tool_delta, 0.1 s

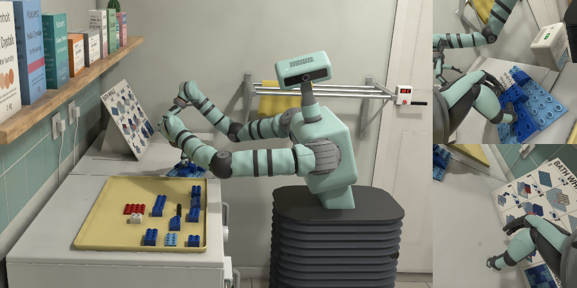R -183 601 2107, 1 100 0, -85 1 -53, 64, tips 13 1 104, 18 78 105, 3 78 105. L -88 644 1783, 6 100 2, -32 3 -95, 16, tips 14 -19 91, 14 -58 92, 5 -38 53. Base. Camera 1527, 1 30 95, 100 -4 0

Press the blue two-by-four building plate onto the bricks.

R500500500500500500501t499500500i500500500m500500500 L499499502500500500485t500494497i501508497m500500500 B500500500
